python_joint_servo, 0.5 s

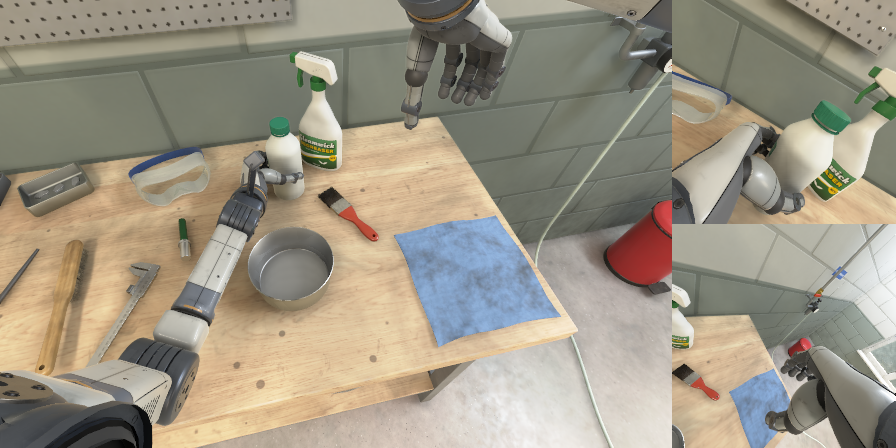R joints 115 7 -92 82 -102 102 -82, 485 13 365, 0 0 -100, 88 -48 0, 61, tips 15 12 125, 21 86 126, 4 90 125, -12 89 122, -27 91 108. L joints 15 15 0 74 -9 -21 98, 615 284 77, 80 -42 -42, -46 -89 0, 68, tips 15 -5 124, 21 -89 125, 4 -88 125, -12 -86 122, -28 -100 105. Torso joints 715. Camera 111 21 599, 58 17 -80, 28 -96 0
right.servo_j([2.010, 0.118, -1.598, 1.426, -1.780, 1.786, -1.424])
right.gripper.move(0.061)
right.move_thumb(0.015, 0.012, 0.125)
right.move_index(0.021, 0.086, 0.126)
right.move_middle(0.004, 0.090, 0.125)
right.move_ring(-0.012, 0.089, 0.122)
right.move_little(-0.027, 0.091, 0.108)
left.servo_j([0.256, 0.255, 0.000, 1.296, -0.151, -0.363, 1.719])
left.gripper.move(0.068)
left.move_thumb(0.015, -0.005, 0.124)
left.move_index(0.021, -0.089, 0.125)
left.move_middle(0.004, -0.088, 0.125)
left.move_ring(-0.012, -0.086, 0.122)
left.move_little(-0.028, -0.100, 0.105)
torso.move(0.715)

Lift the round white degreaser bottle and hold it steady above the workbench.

right.servo_j([2.123, 0.072, -1.871, 1.508, -1.473, 1.826, -0.859])
right.gripper.move(0.069)
right.move_thumb(0.015, 0.005, 0.124)
right.move_index(0.021, 0.089, 0.126)
right.move_middle(0.004, 0.089, 0.125)
left.servo_j([0.257, 0.254, 0.000, 1.294, -0.152, -0.361, 1.719])
left.gripper.move(0.047)
left.move_thumb(0.018, -0.041, 0.118)
left.move_index(0.020, -0.066, 0.123)
left.move_middle(0.004, -0.076, 0.124)
left.move_ring(-0.012, -0.080, 0.122)
left.move_little(-0.028, -0.097, 0.106)
